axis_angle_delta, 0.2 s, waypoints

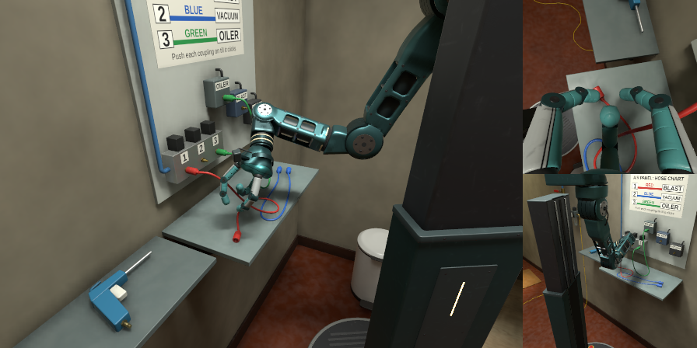R 57 458 96, -28 46 -84, 92 38 -11, 32, tips 0 -26 147, 22 13 152, 18 -11 99. Base. Camera -584 418 502, 89 -3 -45, -5 -100 -2

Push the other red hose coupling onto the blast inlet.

position: -0.1 -0.5 -3.4; rotation: -0.08 0.16 0.98 9.0; gripper: 3.2; thumb: 0.0 0.0 0.0; index: 0.0 0.0 -0.1; middle: 0.0 0.0 0.0
base: 0.0 0.0 0.0
